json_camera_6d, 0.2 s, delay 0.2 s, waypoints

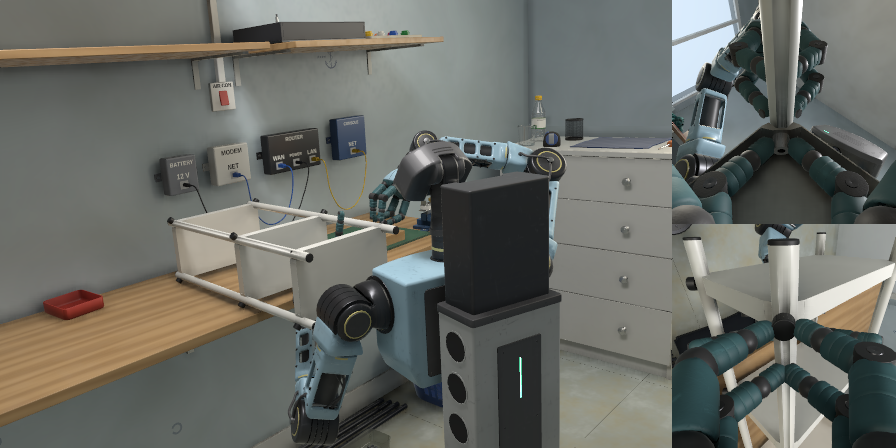R 108 -14 1555, -52 82 -22, -59 -54 -61, 11, tips 18 -13 131, 19 14 131, -19 5 128, -19 -5 128. L 84 23 1542, 66 -75 -4, -60 -50 -62, 112, tips 19 92 115, 19 -92 115, -19 -14 131, -19 10 131. Base. Camera 1346, -8 -97 -23
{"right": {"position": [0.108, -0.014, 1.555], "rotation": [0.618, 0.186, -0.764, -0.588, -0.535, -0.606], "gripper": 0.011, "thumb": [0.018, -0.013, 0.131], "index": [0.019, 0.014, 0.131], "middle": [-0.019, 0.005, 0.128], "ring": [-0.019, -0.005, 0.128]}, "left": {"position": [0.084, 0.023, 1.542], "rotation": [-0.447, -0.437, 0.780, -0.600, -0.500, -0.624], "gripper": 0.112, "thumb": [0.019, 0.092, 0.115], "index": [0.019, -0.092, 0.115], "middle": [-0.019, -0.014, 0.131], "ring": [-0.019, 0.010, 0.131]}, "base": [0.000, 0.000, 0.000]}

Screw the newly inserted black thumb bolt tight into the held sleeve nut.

{"right": {"position": [0.114, -0.010, 1.558], "rotation": [0.319, -0.042, -0.947, -0.806, -0.538, -0.248], "gripper": 0.001, "thumb": [0.019, 0.007, 0.120], "index": [0.019, -0.017, 0.113], "middle": [-0.019, -0.015, 0.115], "ring": [-0.019, 0.015, 0.115]}, "left": {"position": [0.083, 0.023, 1.542], "rotation": [-0.441, -0.445, 0.779, -0.599, -0.501, -0.625], "gripper": 0.112, "thumb": [0.019, 0.092, 0.114], "index": [0.019, -0.092, 0.115], "middle": [-0.019, -0.003, 0.127], "ring": [-0.019, -0.003, 0.125]}, "base": [0.000, 0.000, 0.000]}
